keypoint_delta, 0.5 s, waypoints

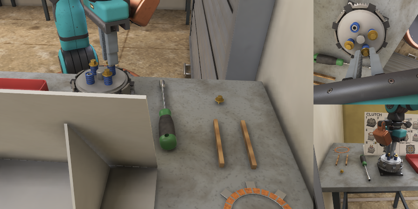R -95 273 519, 0 100 0, -51 0 86, 17. Camera 391, 0 61 79, 100 0 0

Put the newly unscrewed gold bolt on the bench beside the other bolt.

R500500501457500503544501494
